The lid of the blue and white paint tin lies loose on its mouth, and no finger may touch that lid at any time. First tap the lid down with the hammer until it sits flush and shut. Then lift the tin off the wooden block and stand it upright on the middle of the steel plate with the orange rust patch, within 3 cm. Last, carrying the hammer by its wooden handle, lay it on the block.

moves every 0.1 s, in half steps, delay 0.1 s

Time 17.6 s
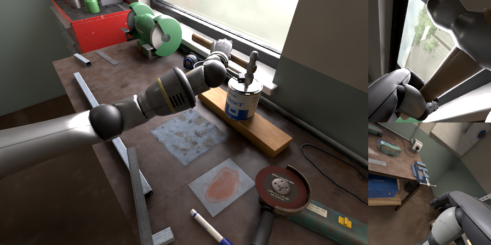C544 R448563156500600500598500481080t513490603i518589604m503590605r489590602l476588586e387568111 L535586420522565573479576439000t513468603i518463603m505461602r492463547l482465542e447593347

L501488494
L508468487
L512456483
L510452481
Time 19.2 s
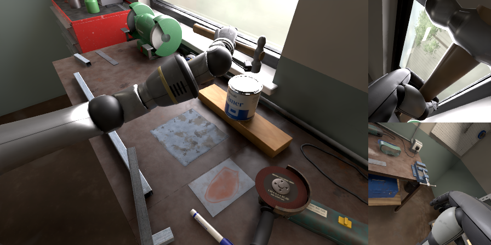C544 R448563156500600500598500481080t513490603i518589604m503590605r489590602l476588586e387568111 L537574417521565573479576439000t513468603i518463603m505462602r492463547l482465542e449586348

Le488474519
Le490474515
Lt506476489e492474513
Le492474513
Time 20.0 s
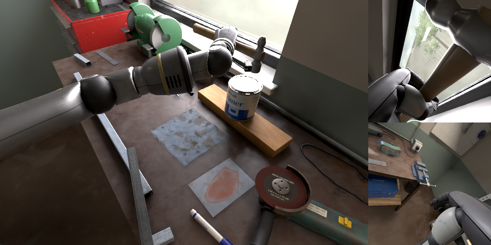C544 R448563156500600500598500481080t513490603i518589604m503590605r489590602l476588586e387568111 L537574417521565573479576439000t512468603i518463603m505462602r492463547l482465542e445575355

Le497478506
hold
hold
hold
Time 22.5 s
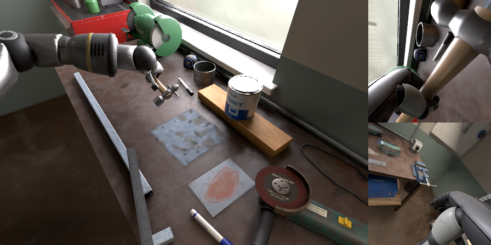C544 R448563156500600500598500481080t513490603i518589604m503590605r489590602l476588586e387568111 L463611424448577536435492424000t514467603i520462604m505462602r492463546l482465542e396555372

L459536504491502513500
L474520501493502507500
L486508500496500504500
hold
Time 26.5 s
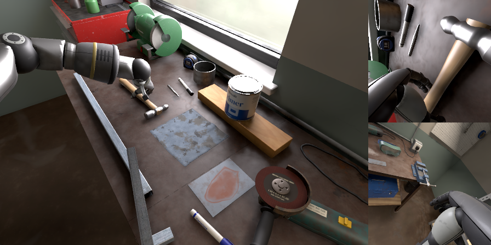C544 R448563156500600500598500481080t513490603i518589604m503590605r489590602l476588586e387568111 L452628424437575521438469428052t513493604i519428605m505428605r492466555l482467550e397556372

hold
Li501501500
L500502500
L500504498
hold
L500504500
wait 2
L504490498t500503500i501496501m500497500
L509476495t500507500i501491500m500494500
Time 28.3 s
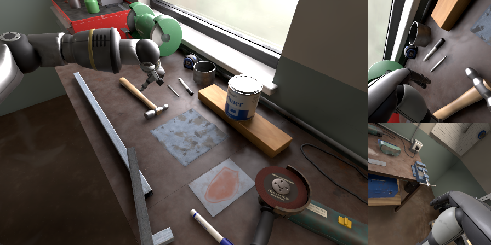C544 R448563156500600500598500481080t513490603i518589604m503590605r489590602l476588586e387568111 L469609414454587516445486418079t512506604i520415606m505415606r492467556l482467550e400557372

L585468443511468469500
L585468443511468469500
L587470443512468467500
L585470445512470467500
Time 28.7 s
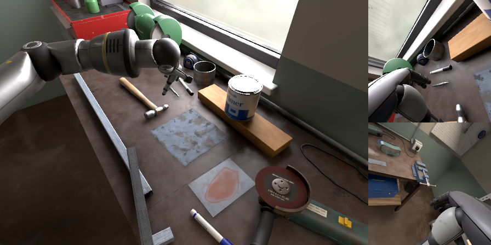C544 R448563156500600500598500481080t513490603i518589604m503590605r489590602l476588586e387568111 L489601402472595515465505406079t512506604i520415606m505415606r492467556l482467550e413562371

L576474446510472465500
L568478449508476463500
L555484458508482461500
L542492464507486458500
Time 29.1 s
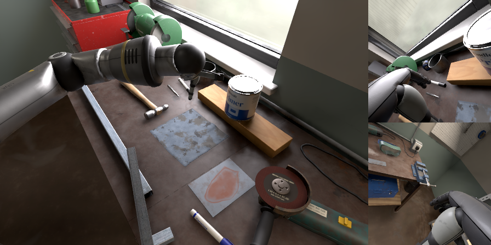C544 R448563156500600500598500481080t513490603i518589604m503590605r489590602l476588586e387568111 L507595390495598518489518402079t512506604i520415606m505415606r492467556l482467550e427567366

L530498469505492456500
L521502472505496454500
L519504476505498454500
L519504474505498454500
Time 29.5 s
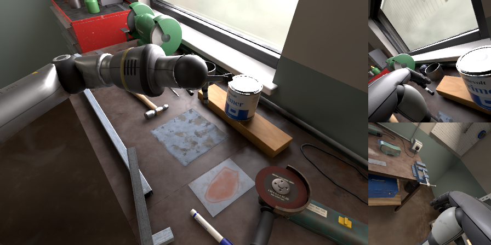C544 R448563156500600500598500481080t513490603i518589604m503590605r489590602l476588586e387568111 L515594383526594524503524403079t512506604i520415606m505415606r492467556l482467550e427568366

L519504474505496452500
L519506474505496452500
L519508474505498454500
L519508476505498454500
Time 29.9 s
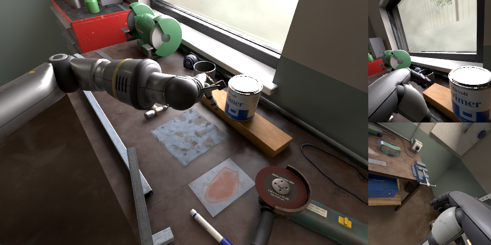C544 R448563156500600500598500481080t513490603i518589604m503590605r489590602l476588586e387568111 L521595378556578529514525404079t512506604i520415606m505415606r492467556l482467550e424568367

L518510482505494454500e511506495
L515514490503492454500
L512516501503488454500
L509522509503486458500
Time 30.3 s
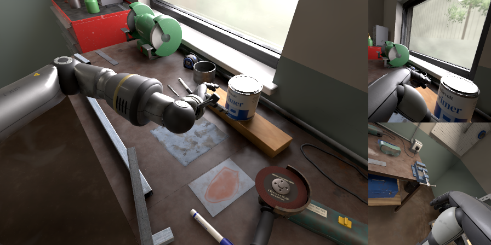C544 R448563156500600500598500481080t513490603i518589604m503590605r489590602l476588586e387568111 L525596374578553534526521406079t512506604i520415606m505415606r492467556l482467550e425570367

L509518507502490468500e511532491
L503512510500492478500e501544494
L499512510500492484500e499552492
L499512510500492486500e495556489
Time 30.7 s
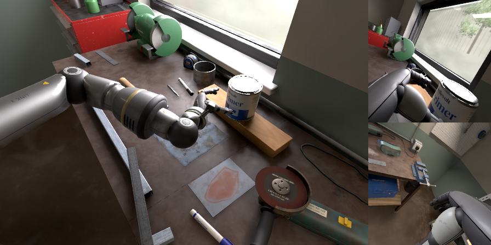C544 R448563156500600500598500481080t513490603i518589604m503590605r489590602l476588586e387568111 L527599376585532541538515409079t512506604i520415606m505415606r492467556l482467550e428577365

L499510510500494486500e495552489
L497508512501494488500e495542489
L499506506501496492500e499524494
hold
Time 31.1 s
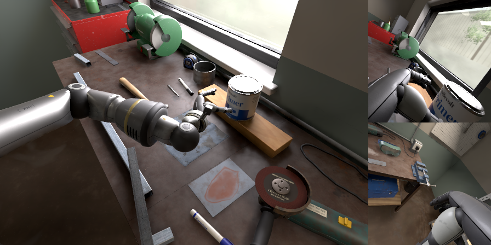C544 R448563156500600500598500481080t513490603i518589604m503590605r489590602l476588586e387568111 L527601378586523545544510411079t512506604i520415606m505415606r492467556l482467550e427588363

L500500500
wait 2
Lt500503499i500496498m500498499r500500501
Lt500511496i499487494m500491497r499499512l500501504
Lt499519490i498482490m499483492r497480535l499495524
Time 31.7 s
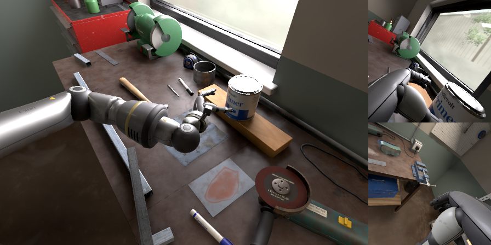C544 R448563156500600500598500481080t513490603i518589604m503590605r489590602l476588586e387568111 L527601378586522546545510411079t512507604i520414605m505415605r492467556l482467550e427589362

Lt499520487i498479487m498482490r495441538l495466538
Lt500515488i499484488m498483489r497426520l490435522
Li500489491m499489492r500440499l492432496
Lt501504496i500494493r502476493l496457483
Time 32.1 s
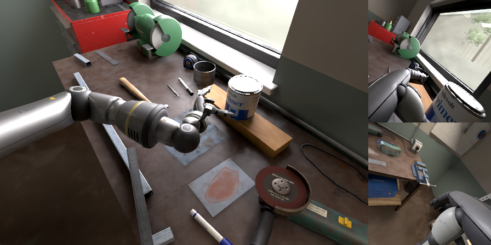C544 R448563156500600500598500481080t513490603i518589604m503590605r489590602l476588586e387568111 L527601378586522546545510411081t512528593i517395596m504396596r488419598l477439589e427589362

Li500498497r502490494l501484487
L502500500l501496495
L513502506r500496497l501498498e507518491
L527504513e512532481
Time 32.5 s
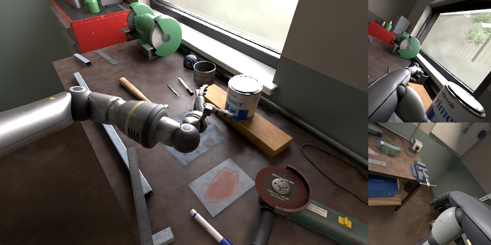C544 R448563156500600500598500481080t513490603i518589604m503590605r489590602l476588586e387568111 L527601378586522546545510411081t513531589i518390590m503390591r490390589l474396571e427589362

L536506520e519538474
L542502525e528538469
L544504525e532536465
L544506523e534532466
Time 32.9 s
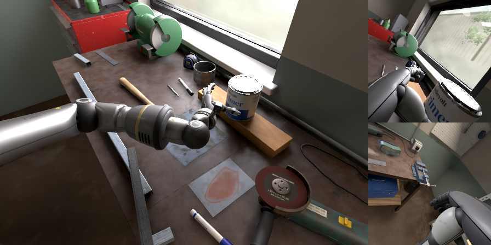C544 R448563156500600500598500481080t513490603i518589604m503590605r489590602l476588586e386568111 L534602383586522546545510411081t513532589i518390590m503390591r490389587l474395570e431597357

L538504520
L532502518
L527498515
L519500510
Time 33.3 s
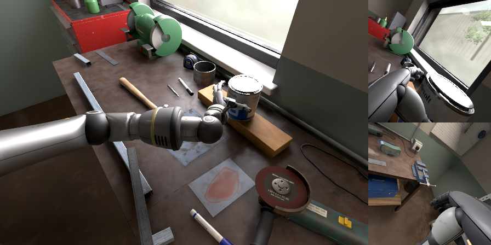C544 R448563156500600500598500481080t513490603i518589604m503590605r489590602l476588586e387568111 L543603387586522546545510411081t513532589i518390590m503390591r490389587l474395570e438601351

L513500508
L508502503
L504500500
hold
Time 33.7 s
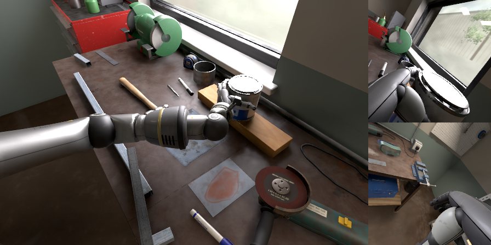C544 R448563156500600500598500481080t513490603i518589604m503590605r489590602l476588586e387568111 L546603389586522546545510411081t513532589i518390590m503390591r490389587l474395570e441601348

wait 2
Lt500497503i500504503m500503503r500503503l501503504
Lt500495504i500505504m500505504r500505504l501504505
Li500505504m500505504l501504505
Lt500497503i500505504m500505504r500505504l501505505
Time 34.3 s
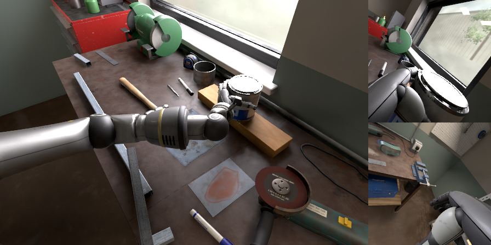C544 R448563156500600500598500481080t513490603i518589604m503590605r489590602l476588586e387568111 L546603389586522546545510411081t513529591i518394593m503393594r490392590l475398573e441601348

Li500505504m500505504r500504504l501505505
Lt500499502i500505504m500505504r500504504l501504504
Lt500498502i500500499m500505504r500505504l501504504
Lt500496502m500505503r500506504l500505504
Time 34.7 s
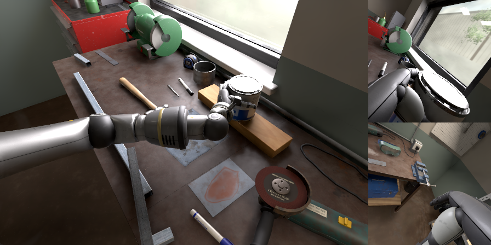C544 R448563156500600500598500481080t513490603i518589604m503590605r489590602l476588586e387568111 L546603389586522546545510411081t513526594i517397596m503399599r490397595l476403579e441601348

Lt500496502m500501500r500507504l500505504
Lt500495503r500507504l500504503
Lt500495503i500498499r500501500l500504503
Li500498499r500501500l500505503
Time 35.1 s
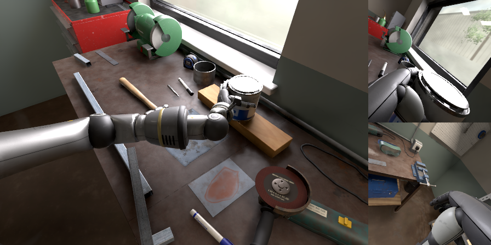C544 R448563156500600500598500481080t513490603i518589604m503590605r489590602l476588586e387568111 L546603389586522546545510411081t513521597i517396594m503399599r490402599l476408583e441601348

Lt500497502i500498499l500505503
Lt500497501
Lt500498501l500498499
Lt500498501
hold
Lt500499501
Lt500498501
hold
Lt500498501
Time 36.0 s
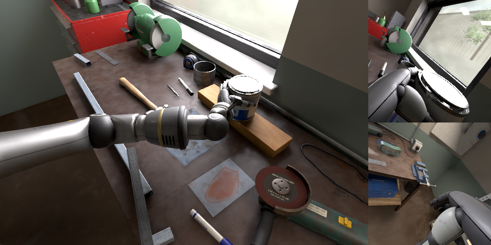C544 R448563156500600500598500481080t513490603i518589604m503590605r489590602l476588586e387568111 L546603389586522546545510411081t513515601i518394593m503399599r489402598l476410584e441601348

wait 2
Lt500498501
Lt500496502
hold
Lt500495502
Lt500493502i500503502m500503501r500501500l500495496
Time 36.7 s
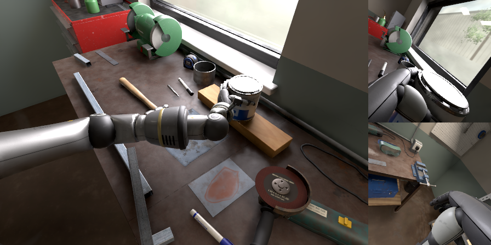C544 R448563156500600500598500481080t513490603i518589604m503590605r489590602l476588586e387568111 L546603389586522546545510411081t512512603i518394593m503399598r489402598l476410584e441601348

Lt501475504i500510505m500508502r500503501
Lt502459501i500517507m500512503r500505502
Lt502455499i500517506m500515503r500508503
hold
Lt501459499i500517506r501509503
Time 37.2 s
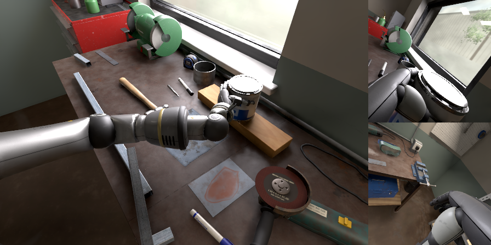C544 R448563156500600500598500481080t513490603i518589604m503590605r489590602l476588586e387568111 L546603389586522546545510411081t513506604i517398595m503399598r489401597l477406582e441601348

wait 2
L504496504498500504500
L507494507495500510500
L511490507494500513500
L513488508492500513500
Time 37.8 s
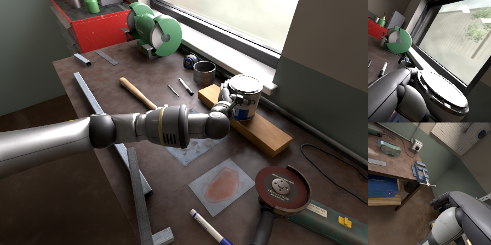C544 R448563156500600500598500481080t513490603i518589604m503590605r489590602l476588586e387568111 L547603389585526546545510411081t513507604i517398595m503399598r489402597l477406581e442600348

L515486508492500515500
L515484508492500517500t500459499m502515503
L514478504492500517500
L510476499492502513500
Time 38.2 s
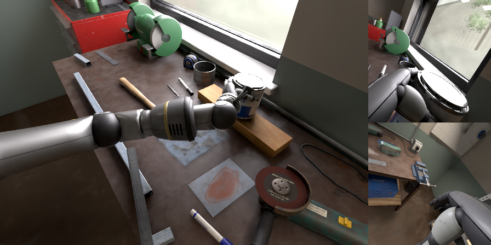C544 R448563156500600500598500481080t513490603i518589604m503590605r489590602l476588586e387568111 L550601391582538544544509410081t513507604i516398595m502399598r489402597l476406581e447597346

L503476492497504510500
L496476483499506508500
L491476471499508506500t506459500i501515506r501510503
L486478460500510502500
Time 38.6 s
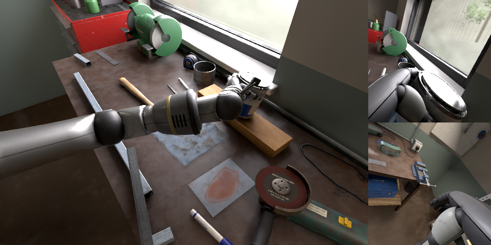C544 R448563156500600500598500481080t513490603i518589604m503590605r489590602l476588586e387568111 L551598390579547540540509409081t507507603i517399595m503399598r489401597l476406581e449595345

L483484450500512500500e476502519
L480488443500514500500t508458500m501515504r501509503e472502521
L479492437500516500500e472506521
L479496435500516500500e474506519
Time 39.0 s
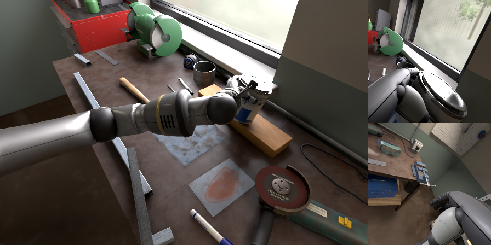C544 R448563156500600500598500481080t513490603i518589604m503590605r489590602l476588586e387568111 L549595379582548532532509406081t509507603i517399595m503399599r489401597l476406581e444595349

L479496433500516500500e476504515
L477492435500518500500e476502513
L477492435502518500500e481502512
L479496435502516500500t507459500i500514505r501510504e485502510
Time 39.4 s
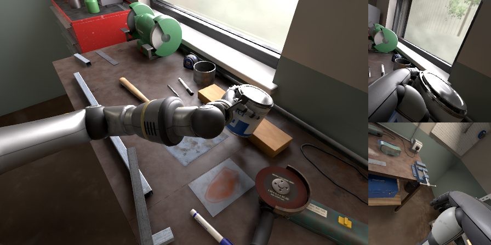C544 R449563156500600500598500481080t513490603i518589604m503590605r489590602l476588586e387568111 L544595364585548521520509402081t510507604i517398595m502399599r488401597l476406581e438597353

L479498433500516500500e487502509
L477494435500518500500e487502507
L477496435500518500500e489502505
L479502435500518500500e492504503
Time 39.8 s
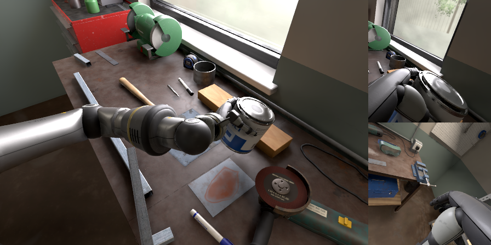C544 R449563156500600500598500481080t513490603i518589604m503590605r489590602l476588586e387568111 L540595349587548510507509401081t512507604i516399595m502400599r488402598l476406581e435598355

L481506436500516500500e494506501
L479506437500516500500e494508499
L479506437502516500500e494508497
L479510435502518500500t504459500i501513505m502515503r502509503e496510496
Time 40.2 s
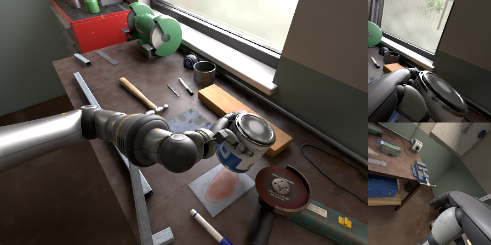C544 R449563156500600500598500481080t513490603i518589604m503590605r489590602l476588586e387568111 L536597335588548499494509401081t512507604i516399595m502400599r488402598l476406581e433599355

L479512435500518500500e496512496
L479514437500516500500e499514494
L483516440500516500500t504459500r502511504e501514492
L490522443500516502500e503516488
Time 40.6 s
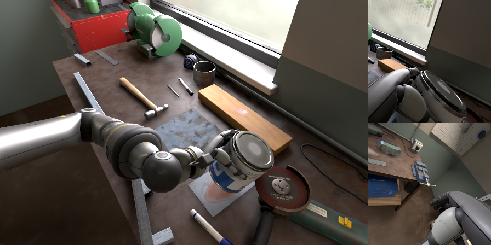C544 R448563156500600500598500481080t513490603i518589604m503590605r489590602l476588586e387568111 L531599322587547489483510402081t511506604i516398595m502398598r488401597l476406581e432602354

L497522451500512502500e505516489
L500522462498510502500e505516489
L505520470498508502500t503457498i500517506m501514503r501507503e503514490
L510516481500506502500e503508492
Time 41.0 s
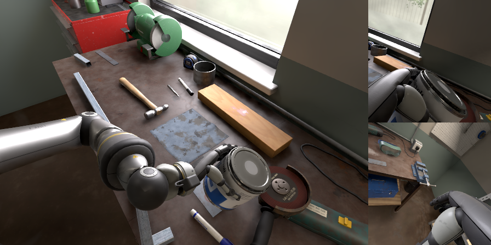C544 R448563156500600500598500481080t513490603i518589604m503590605r489590602l476588586e387568111 L527601311586548482474510404081t512507604i516398595m502399598r489401597l476406581e432604352

L511512493e503504494
Le502504496
hold
hold
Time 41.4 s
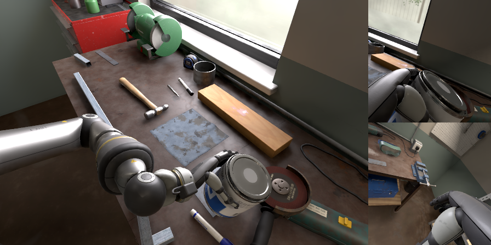C544 R448563156500600500598500481080t513490603i518589604m503590605r489590602l476588586e386568111 L527602309585548479472510405081t510507603i516399595m502399598r488401597l476406581e432605352

hold
L513510508t505456499
L513510513500498500500
L512510519500496502500
